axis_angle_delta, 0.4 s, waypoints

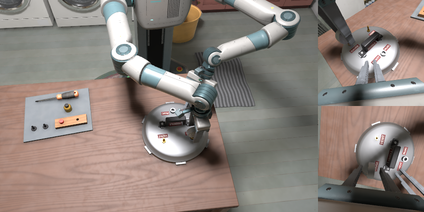R 752 -21 104, 0 0 -100, -100 4 0, 67. L 614 0 59, 42 -44 -79, -73 -69 0, 17. Base. Camera 1210 -301 1109, -52 14 -85, 22 97 3

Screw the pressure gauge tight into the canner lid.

right position: 0.0 0.0 0.0; rotation: -0.08 0.06 0.99 2.0; gripper: 7.6
left position: 0.0 0.0 -0.6; rotation: 0.76 0.65 0.02 0.6; gripper: 1.8
base: 0.0 0.0 0.0
